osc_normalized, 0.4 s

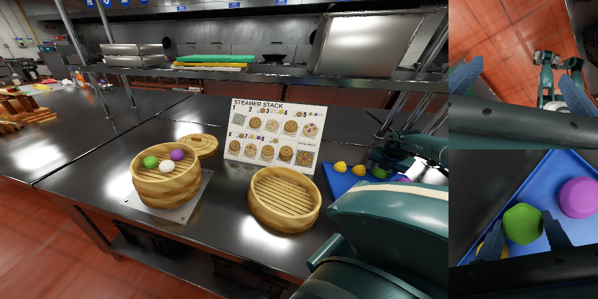R 168 -875 832, 3 -41 -91, -100 -6 0, 52. L 372 402 1208, 0 0 -100, 0 -100 0, 110. Base. Head -32 34. Camera 105 -47 1282, 70 -44 -56, -53 -85 0

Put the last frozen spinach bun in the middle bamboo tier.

[0.151, 0.293, 0.277, 0.003, -0.001, -0.089, 0.22, 0.000, 0.000, 0.000, 0.000, 0.000, 0.000, -1.00, 0.000, 0.000, 0.000, 0.000, 0.000]
